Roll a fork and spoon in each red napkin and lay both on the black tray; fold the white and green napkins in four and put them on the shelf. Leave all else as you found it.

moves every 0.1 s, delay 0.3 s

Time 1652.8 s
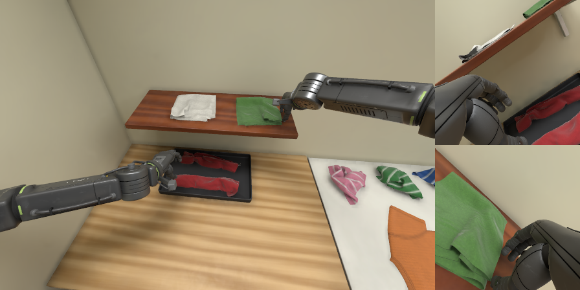C545 R560595385502598517510482598030t512518604i518561605m503561605r489561602l477563592e596537291 L466625349521593531490534406046t513490604i518431605m503431605r489431602l477429592e388577279 E506545

R507484493
R505490495
hold
hold
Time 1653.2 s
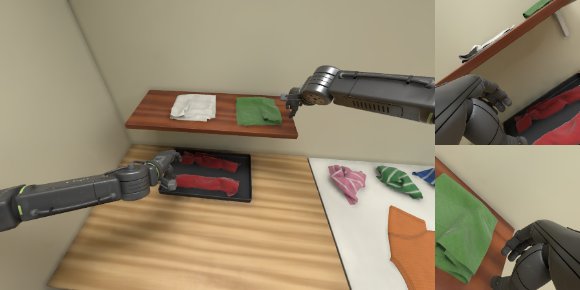C545 R563590383502598518510482598030t512518604i518561605m503561605r489561602l477563592e599535288 L466625349521593531490534406046t513490604i518431605m503431605r489431602l477429592e388577279 E506545

hold
hold
hold
R499499499
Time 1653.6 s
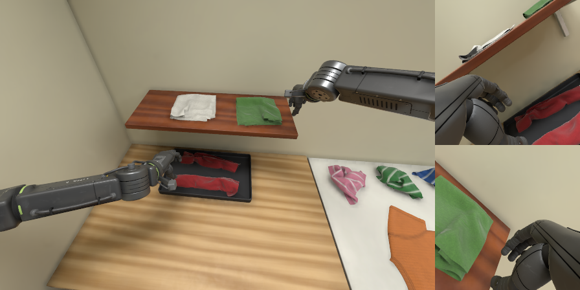C545 R564588382502598517510482598030t512518604i518561605m503561605r489561602l477563592e600534287 L466625349521593531490534406046t513490604i518431605m503431605r489431602l477429592e388577279 E506545

R499499500
hold
hold
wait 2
R501498491501500501500t500498500i500502500m500502500r500502500l500502500 Lt500502500i500499500m500499500r500499500l500499500
